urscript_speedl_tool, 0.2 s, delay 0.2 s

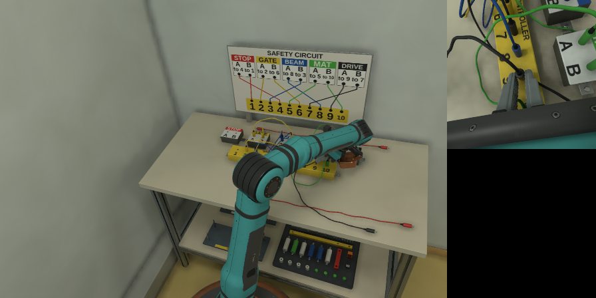R 264 1077 1107, -59 77 25, 39 0 92, 13. Base. Camera 1150, -9 66 75, 99 14 0

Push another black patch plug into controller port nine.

speedl(in_tool([0.000, 0.000, 0.000, 0.00, 0.00, 0.00]), a=5)
rq_move(255)
set_base([0.000, 0.000, 0.00])
